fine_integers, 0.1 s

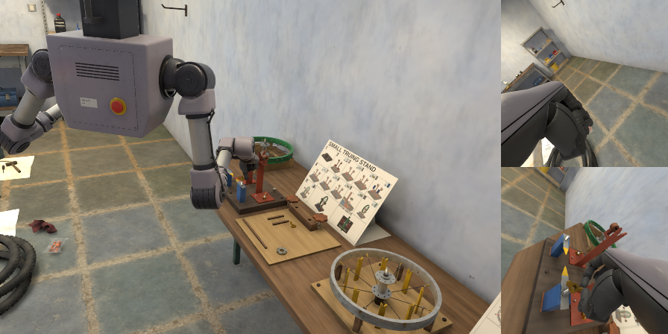R 426 -315 138, 7 -11 -99, 99 15 5, 0, tips 15 39 108, 21 52 109, 5 45 62, -12 43 56, -28 40 51. L 440 420 282, 0 0 -100, -93 -37 0, 0, tips 21 -44 81, 20 -47 125, 5 -44 74, -11 -40 66, -27 -38 60. Base. Camera -997 -592 871, 89 17 -42, 21 -98 6
42582,-31458,13771,19702,22843,-544,0,1474,3915,10811,2129,5185,10932,500,4494,6242,-1180,4319,5575,-2779,4037,5100,43972,41976,28219,-26012,17594,-65,0,2084,-4389,8059,2041,-4728,12458,500,-4386,7411,-1128,-3988,6612,-2706,-3773,6000,0,0,0

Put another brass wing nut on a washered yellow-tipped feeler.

42596,-31462,13508,19682,22812,-505,0,1677,4682,10443,2128,4374,10412,500,4496,6233,-1172,4327,5578,-2760,4048,5102,43977,41984,28225,-26011,17594,-64,0,2081,-4398,8065,2014,-4789,12505,500,-4339,7454,-1112,-3990,6603,-2681,-3703,6038,3,9,0
